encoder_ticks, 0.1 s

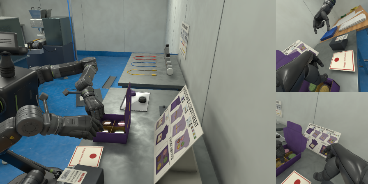R joints 87 71 -53 100 98 -55 21, 562 -289 212, 18 49 -85, 93 19 31, 48, tips 15 4 125, 15 90 126, 6 44 74, -10 41 66, -21 39 60. L joints 108 26 -94 108 59 -41 52, 510 -94 113, 17 -30 -94, -61 71 -34, 14, tips 15 -26 125, 15 -66 126, 6 -44 74, -10 -40 66, -22 -39 59. Torso joints 177. Base. Camera 782 -867 656, -7 91 -42, 100 9 2
3034,2853,1450,3191,3162,1419,2285,48,15,4,125,15,90,126,6,44,74,-10,41,66,-21,39,60,3282,2339,980,3274,2719,1583,2637,14,15,-26,125,15,-66,126,6,-44,74,-10,-40,66,-22,-39,59,177,0,0,2048

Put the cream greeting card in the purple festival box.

3034,2853,1450,3191,3162,1419,2286,48,15,4,125,15,90,126,6,44,75,-10,41,66,-21,39,59,3196,2326,1017,3334,2475,1569,2749,10,15,-29,124,15,-62,125,6,-43,74,-10,-40,66,-21,-39,59,177,0,0,2048
